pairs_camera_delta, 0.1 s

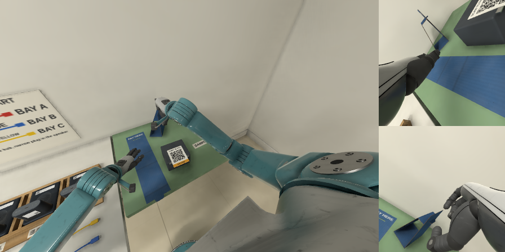R -132 -47 567, -31 42 85, -37 -88 29, 27, tips 16 18 106, 16 76 107, 6 43 75. L -259 209 574, -7 65 75, 0 76 -65, 30, tips 55 -104 74, 27 -143 96, 4 -153 102. Base. Camera 592, 0 -73 -68

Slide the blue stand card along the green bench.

R: position x=-18 y=+25 z=+3 rotation rx=-0.4 ry=+0.6 rz=-3.9 grip=+1 thumb thumb_x=+0 thumb_y=+0 thumb_z=+0 index index_x=+0 index_y=+0 index_z=+0 middle middle_x=+0 middle_y=+0 middle_z=+0 | L: position x=+5 y=+18 z=+17 rotation rx=-3.6 ry=-1.8 rz=+7.3 grip=-1 thumb thumb_x=+0 thumb_y=+0 thumb_z=+0 index index_x=+0 index_y=+0 index_z=+1 middle middle_x=+0 middle_y=+0 middle_z=+0 | base forward=+0 left=+0 turn_left=+0.0
